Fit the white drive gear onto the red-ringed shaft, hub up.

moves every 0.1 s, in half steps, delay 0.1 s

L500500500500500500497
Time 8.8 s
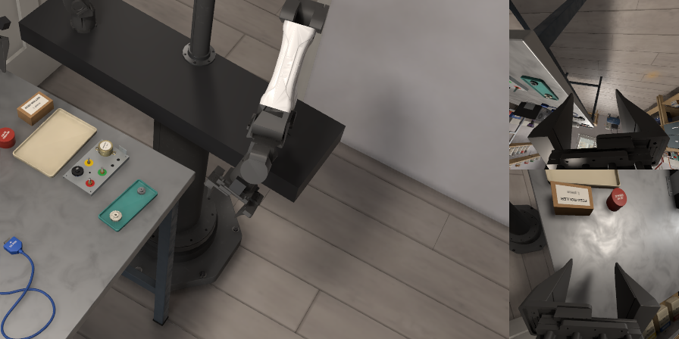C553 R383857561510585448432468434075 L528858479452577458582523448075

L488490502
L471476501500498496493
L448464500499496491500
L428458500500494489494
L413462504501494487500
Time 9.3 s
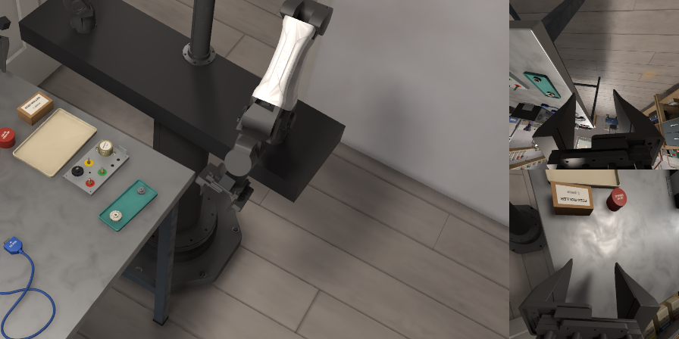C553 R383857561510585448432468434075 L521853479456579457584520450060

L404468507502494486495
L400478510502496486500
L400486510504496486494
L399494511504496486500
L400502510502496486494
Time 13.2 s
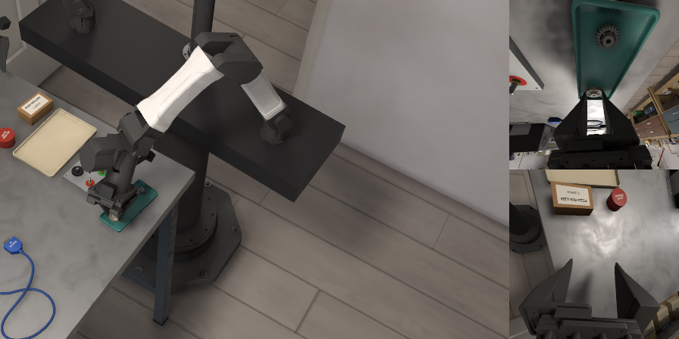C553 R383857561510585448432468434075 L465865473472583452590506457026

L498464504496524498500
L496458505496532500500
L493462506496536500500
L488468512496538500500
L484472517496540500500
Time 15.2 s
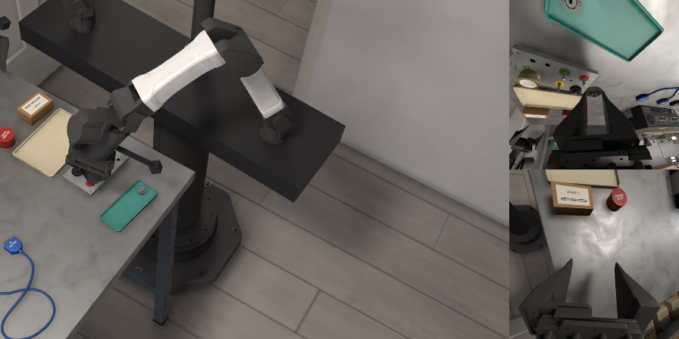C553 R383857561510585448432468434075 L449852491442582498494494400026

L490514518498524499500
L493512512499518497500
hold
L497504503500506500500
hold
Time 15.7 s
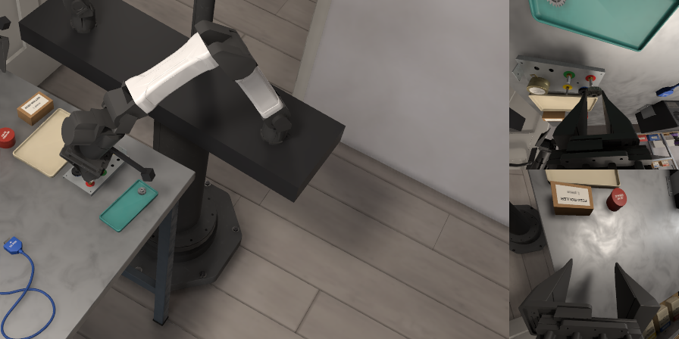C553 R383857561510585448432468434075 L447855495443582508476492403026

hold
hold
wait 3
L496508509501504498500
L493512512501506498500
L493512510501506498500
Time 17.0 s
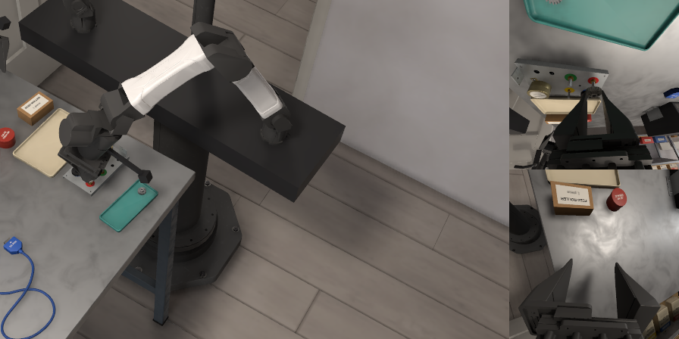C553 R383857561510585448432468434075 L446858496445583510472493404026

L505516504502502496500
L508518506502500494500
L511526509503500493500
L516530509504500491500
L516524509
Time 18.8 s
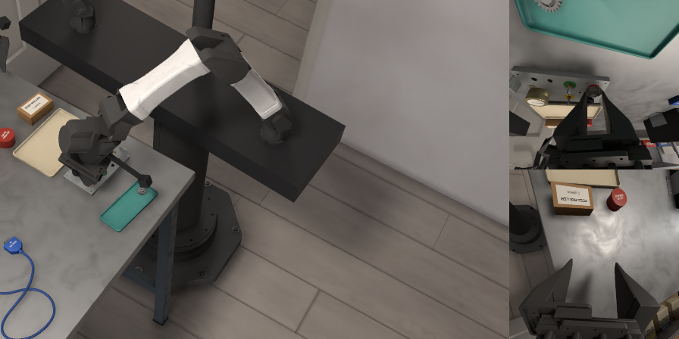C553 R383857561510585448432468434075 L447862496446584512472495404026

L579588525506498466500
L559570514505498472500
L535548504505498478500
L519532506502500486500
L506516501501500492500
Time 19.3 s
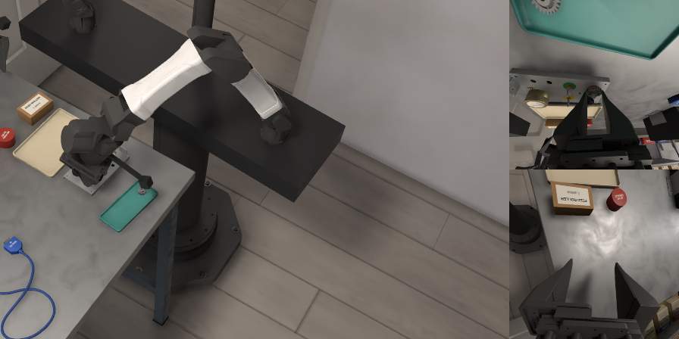C553 R382857561510585448432468434075 L447862496445583511471494404026

L502508496500498496500
L494502499498500499500
L495502496
hold
hold
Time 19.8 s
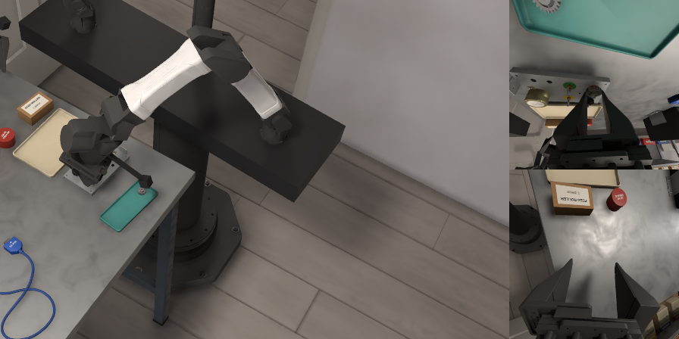C553 R383857561510585448432468434075 L447861496445583511471493404026

hold
L496506498500500500513
L496504498501500498500
L495486502
L496458500497500501515
L504432500
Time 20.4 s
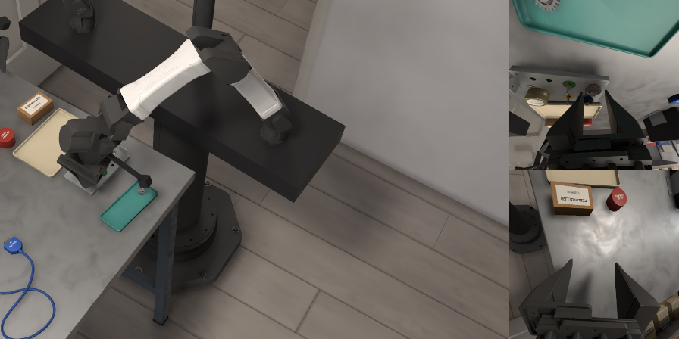C553 R383857561510585448432468434075 L446860496445583511471494404039

L514414504499498502515
L530412511
L548420516500500500505
L554438516
L549456512
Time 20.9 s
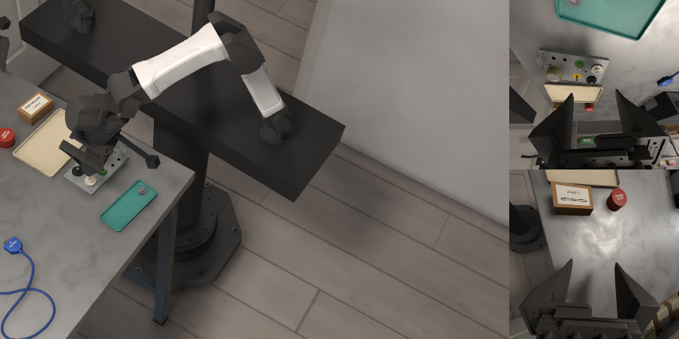C553 R383857561510585448432468434075 L452843498445583510472493404074

L532478507
L514490502
hold
hold
hold
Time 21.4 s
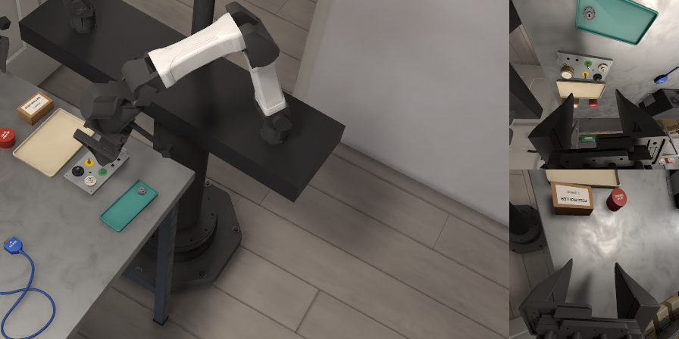C553 R383857561510585448432468434075 L458837499446583510472494404074

hold
hold
hold
hold
hold
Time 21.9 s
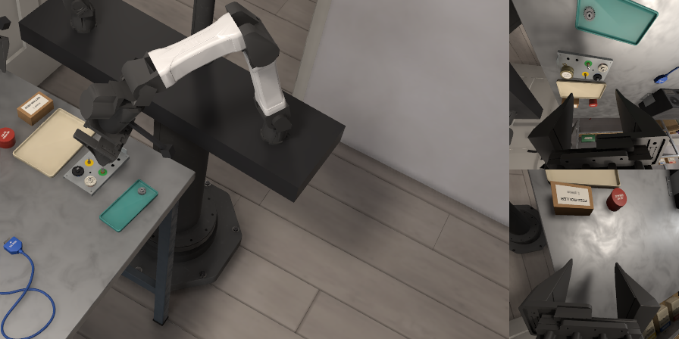C553 R383857561510585448432468434075 L458837499446583510472494404074

done
